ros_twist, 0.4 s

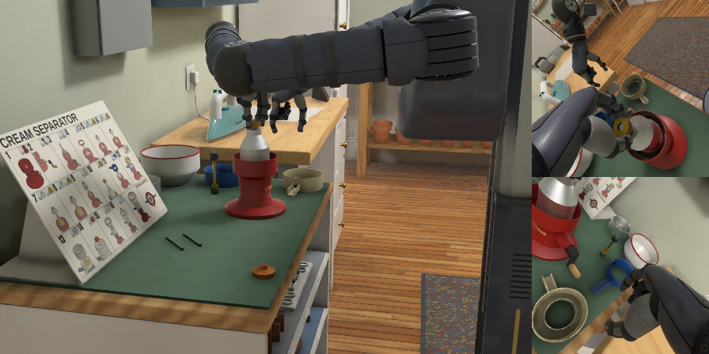R 426 -411 159, 0 0 -100, 92 39 0, 36, tips 15 12 124, 15 82 125, 7 44 75, -10 40 65, -22 39 59. L 465 -164 223, 0 1 -100, 34 94 1, 27, tips 15 -26 124, 24 -67 125, 6 -68 125, -10 -41 57, -21 -41 52. Base. Camera 156 1319 517, 18 -95 -27, -98 -19 0

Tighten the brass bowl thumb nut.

right_twist: {linear: {x: 0.000, y: 0.000, z: 0.000}, angular: {x: 0.00, y: 0.00, z: 0.00}}
right_gripper: {position: 0.035}
right_thumb: {thumb_x: 0.000, thumb_y: 0.000, thumb_z: 0.000}
right_index: {index_x: 0.000, index_y: 0.000, index_z: 0.000}
right_middle: {middle_x: 0.000, middle_y: 0.000, middle_z: 0.000}
right_ring: {ring_x: 0.000, ring_y: 0.000, ring_z: 0.000}
right_little: {little_x: 0.000, little_y: 0.000, little_z: 0.000}
left_twist: {linear: {x: -0.001, y: 0.000, z: -0.002}, angular: {x: -0.01, y: 0.00, z: -1.90}}
left_gripper: {position: 0.012}
left_thumb: {thumb_x: 0.000, thumb_y: 0.000, thumb_z: 0.000}
left_index: {index_x: 0.000, index_y: 0.000, index_z: 0.000}
left_middle: {middle_x: 0.000, middle_y: 0.000, middle_z: 0.000}
left_ring: {ring_x: -0.002, ring_y: -0.002, ring_z: -0.002}
left_little: {little_x: -0.001, little_y: -0.002, little_z: -0.002}
cmd_vel: {linear: {x: 0.000, y: 0.000}, angular: {z: 0.000}}
